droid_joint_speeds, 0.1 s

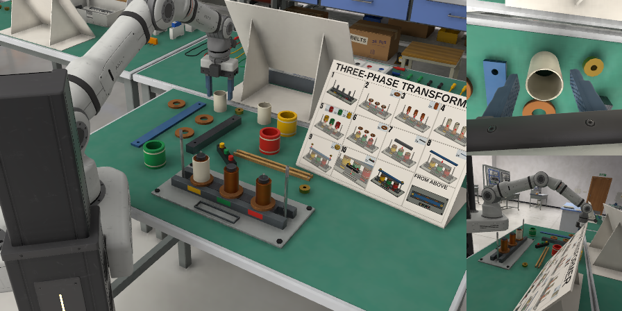R joints 37 62 57 0 61 -5, 626 -432 856, 0 0 -100, -54 -84 0, 60. Torso joints 505. Base. Camera -971 -178 1620, 84 -16 -52, -18 -98 0

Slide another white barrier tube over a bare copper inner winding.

[0.00, 0.03, -0.04, 0.00, 0.01, 0.00, 0.45, 0.000, 0.000, 0.000, 0.00]
